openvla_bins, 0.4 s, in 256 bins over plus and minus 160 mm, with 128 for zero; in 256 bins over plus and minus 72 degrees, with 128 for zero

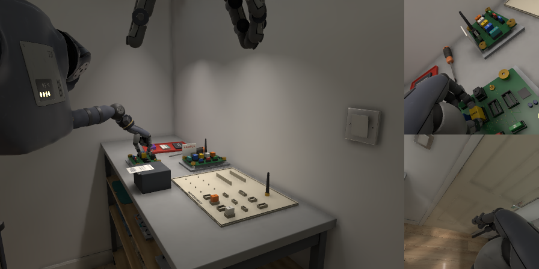R -10 -103 286, 0 98 22, 100 -2 6, 96, tips 15 -12 123, 21 106 124, 4 106 125, -13 107 122, -28 104 102. L -272 83 1274, 0 98 22, -89 10 -45, 6, tips 15 -33 124, 16 -62 125, 7 -45 63, -11 -43 56, -22 -41 51. Base. Camera 414, 0 -98 -21

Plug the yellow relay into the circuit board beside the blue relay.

128 128 128 128 128 128 255 128 128 128 128 128 128 128 128 128 128 128 128 128 128 128 129 124 126 128 127 128 0 128 129 130 128 127 129 128 128 128 128 128 128 128 128 128 128 128 128
